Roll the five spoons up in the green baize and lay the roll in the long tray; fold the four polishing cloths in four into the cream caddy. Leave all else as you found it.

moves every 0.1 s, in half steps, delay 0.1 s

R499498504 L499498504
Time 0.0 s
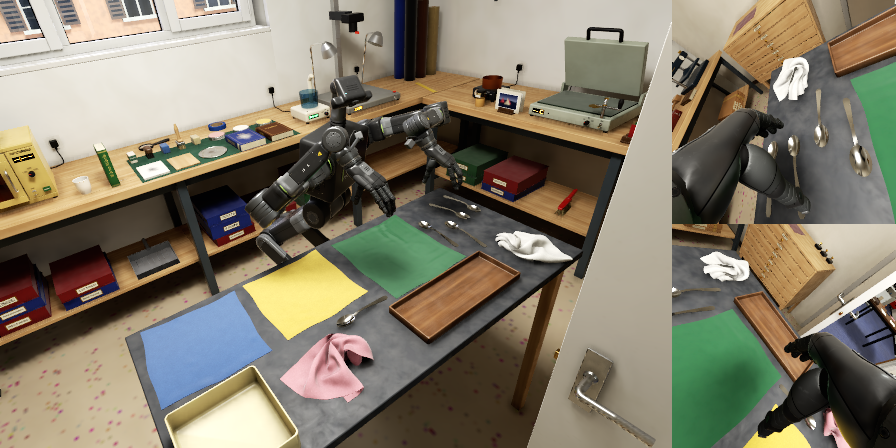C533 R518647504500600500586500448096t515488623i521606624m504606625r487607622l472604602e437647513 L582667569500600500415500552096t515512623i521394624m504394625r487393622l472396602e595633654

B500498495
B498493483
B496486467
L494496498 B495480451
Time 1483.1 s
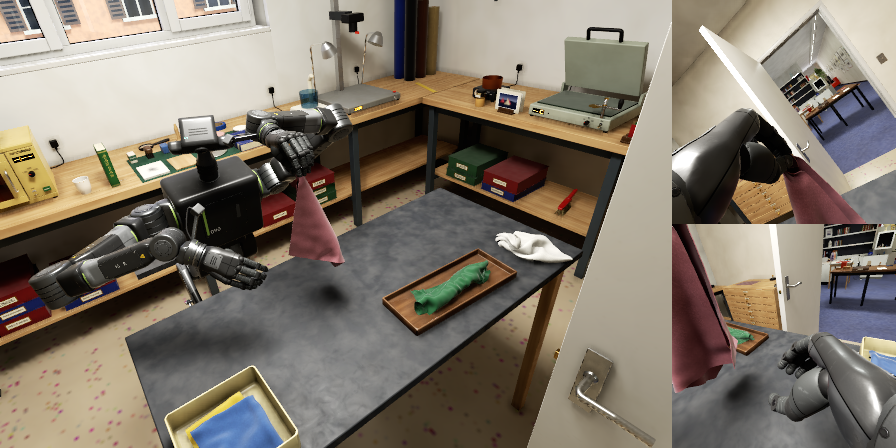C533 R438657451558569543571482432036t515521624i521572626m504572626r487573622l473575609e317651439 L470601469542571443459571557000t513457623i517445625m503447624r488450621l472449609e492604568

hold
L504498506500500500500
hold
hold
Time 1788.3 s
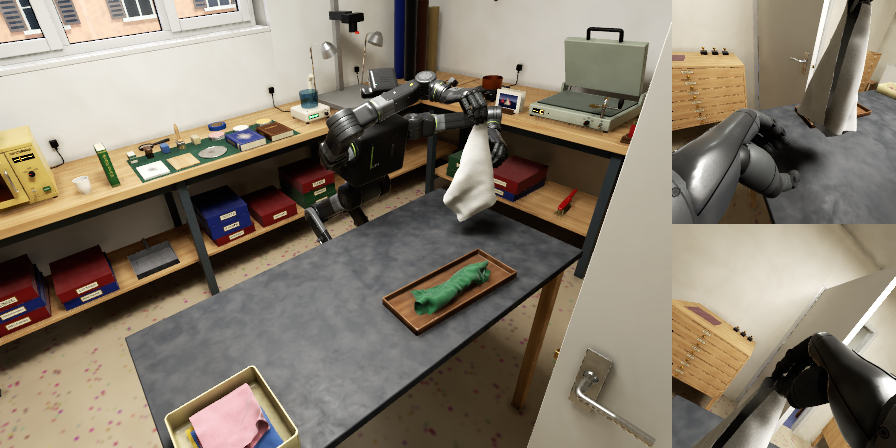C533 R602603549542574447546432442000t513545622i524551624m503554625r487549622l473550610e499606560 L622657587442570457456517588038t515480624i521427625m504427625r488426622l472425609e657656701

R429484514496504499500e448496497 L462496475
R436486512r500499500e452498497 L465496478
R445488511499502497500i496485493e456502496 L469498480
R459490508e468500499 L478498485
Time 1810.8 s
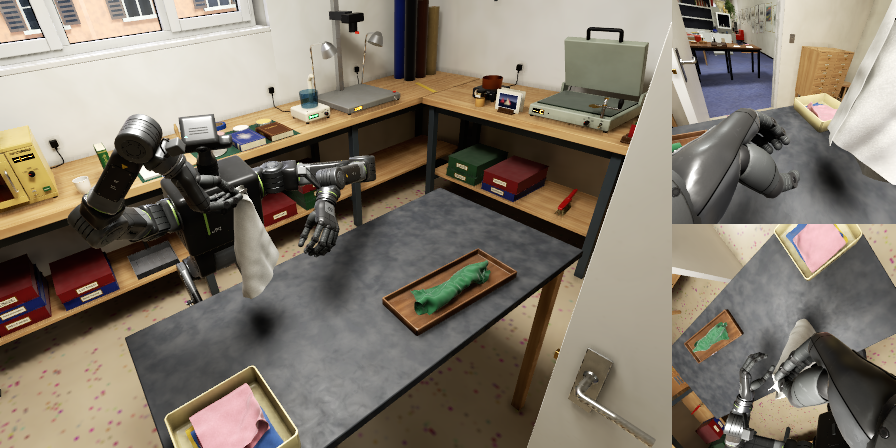C533 R438600447569538561491589455000t511546621i519552625m503556627r487547622l473549610e353613449 L468657473442570457456517588038t515480624i521427625m504427625r488426622l472425609e514655585

hold
hold
hold
hold
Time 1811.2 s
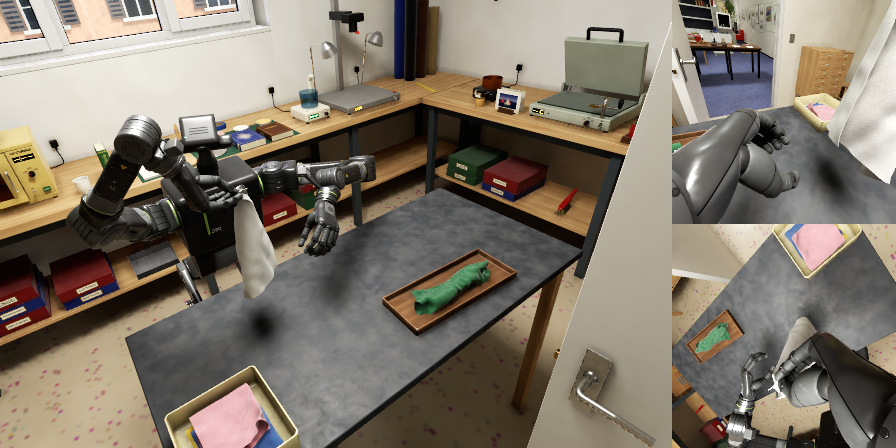C533 R438600447570537561491589455000t511546621i519552625m503556627r487547622l473549610e353613449 L469657473442570457456517588038t515480624i521427625m504427625r488426622l472425609e514655585

hold
hold
hold
hold
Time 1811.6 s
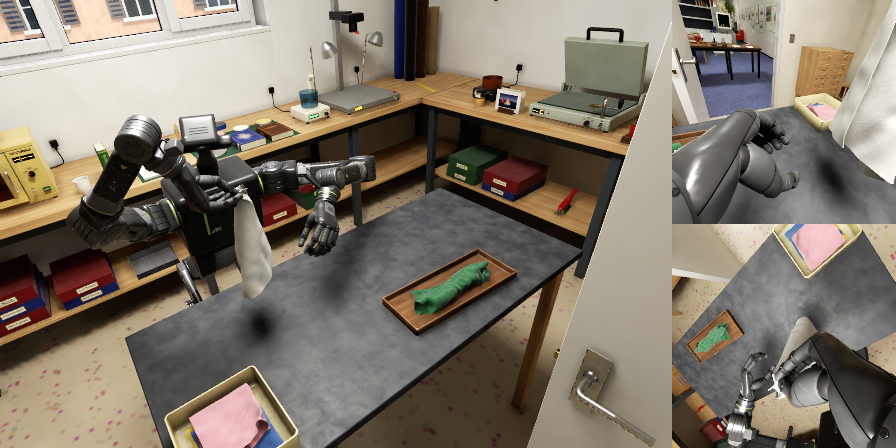C533 R438600447570537561491589455000t511546621i519552625m503556627r487547622l473549610e353613449 L468657473442570457456517588038t515480624i521427625m504427625r488426622l472425609e514655585

hold
hold
hold
hold
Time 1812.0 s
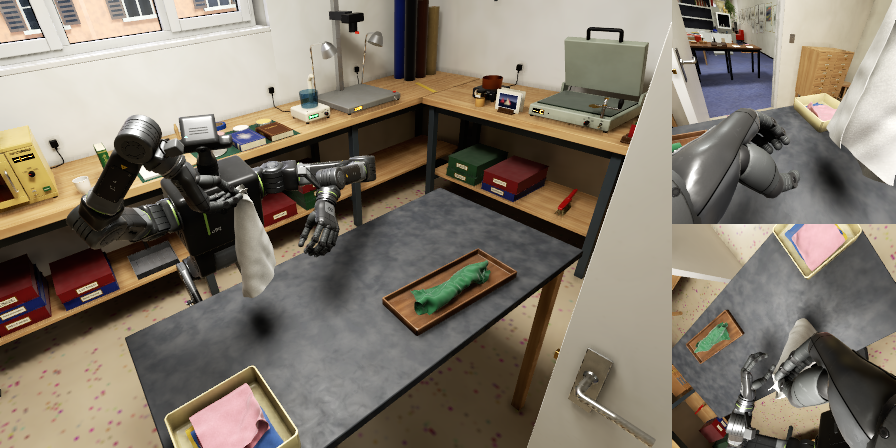C533 R438600447570537561491589455000t511546621i519552625m503556627r487547622l473549610e353613449 L468657473442570457456517588038t515480624i521427625m504427625r488426622l472425609e514655585

hold
hold
hold
hold
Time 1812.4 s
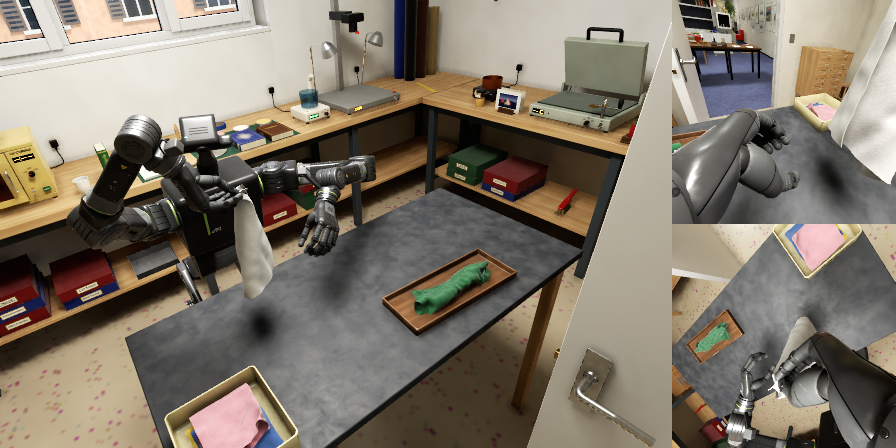C533 R438600447570537561491589455000t511546621i519552625m503556627r487547622l473549610e353613449 L469657473442570457456517588038t515480624i521427625m504427625r488426622l472425609e514655585

hold
hold
hold
hold
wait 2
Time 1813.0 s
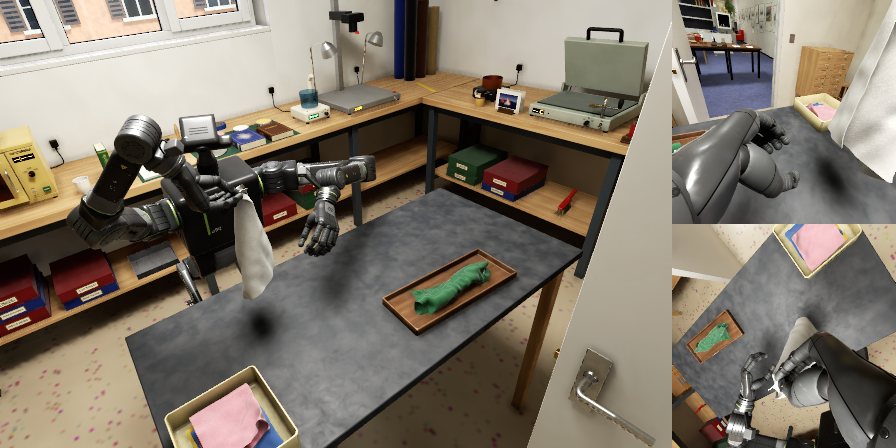C533 R438600447570537561491589455000t511546621i519552625m503556627r487547622l473549610e353613449 L469657473442570457456517588038t515480624i521427625m504427625r488426622l472425609e514655585

hold
hold
hold
hold
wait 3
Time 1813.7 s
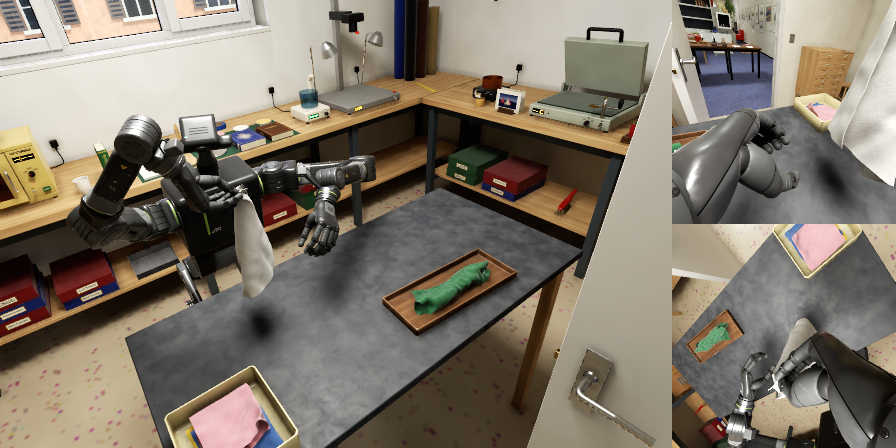C533 R438600447570537561491589455000t511546621i519552625m503556627r487547622l473549610e353613449 L469657473442570457456517588038t515480624i521427625m504427625r488426622l472425609e514655585

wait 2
R497498501500504500500
R497498503500508500500
R494498504500514500500
R494498504500518500500
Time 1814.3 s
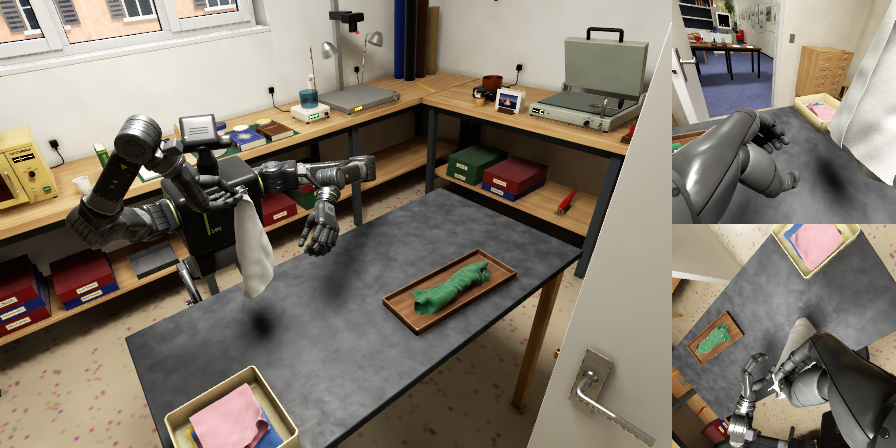C533 R438600447572537558490589456000t511546621i519552625m503556627r487547622l473549610e351613448 L469657473442570457456517588038t515480624i521427625m504427625r488426622l472425609e514655585

R494496504500524500500
R494496504500528500500
R493496506500530500500e474488505
R493498506500528500500
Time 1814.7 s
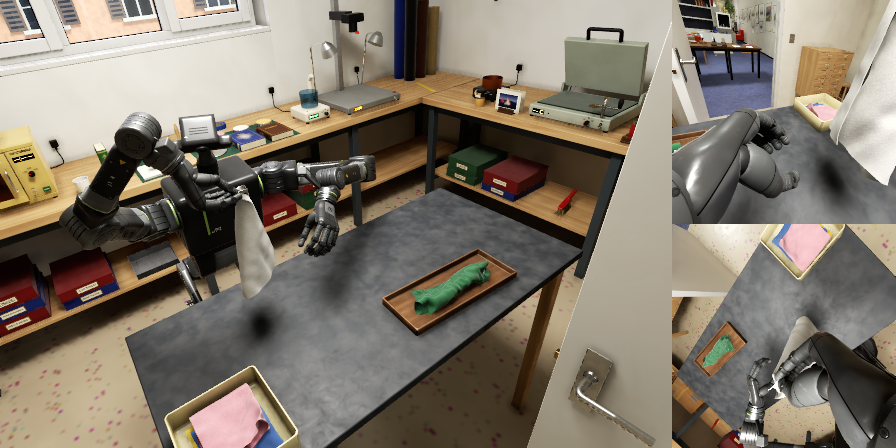C533 R438600447580537547483589458000t511546621i519552625m503556627r487547622l473549610e348613448 L468657473442570457456517588038t515480624i521427625m504427625r488426622l472425609e514655585

R493498506500528500500
R495496507500530500500
R495496507500530500500
R495496507500530500500
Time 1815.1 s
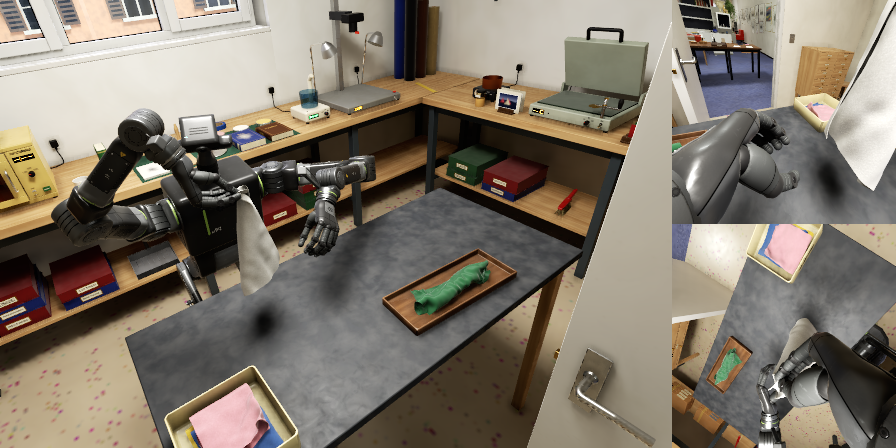C533 R438600447588537531475589462000t511546621i519552625m503556627r487547622l473549610e344611449 L468657473442570457456517588038t515480624i521427625m504427625r488426622l472425609e514655585

R495498507500530500500
R495498507500530500500
R495496507500528500500e491482514
R496496509500528500500e477460532
